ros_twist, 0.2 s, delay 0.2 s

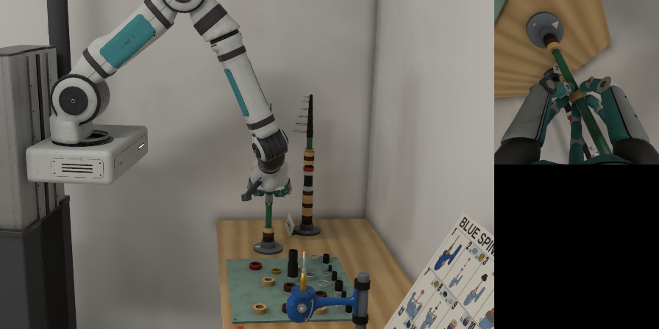R 497 218 168, -6 73 -68, -5 68 74, 26, tips 0 -19 146, 20 -6 145, 14 18 146, -13 17 146, -20 -7 145. Camera 629 -1504 681, -11 96 -25, 99 11 1

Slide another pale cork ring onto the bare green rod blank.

twist: {linear: {x: -0.002, y: -0.002, z: -0.151}, angular: {x: -0.20, y: 0.00, z: 0.00}}
gripper: {position: 0.023}
thumb: {thumb_x: 0.000, thumb_y: 0.000, thumb_z: 0.000}
index: {index_x: 0.000, index_y: 0.000, index_z: 0.000}
middle: {middle_x: 0.000, middle_y: 0.000, middle_z: 0.000}
ring: {ring_x: 0.000, ring_y: 0.000, ring_z: 0.000}
little: {little_x: 0.000, little_y: 0.000, little_z: 0.000}
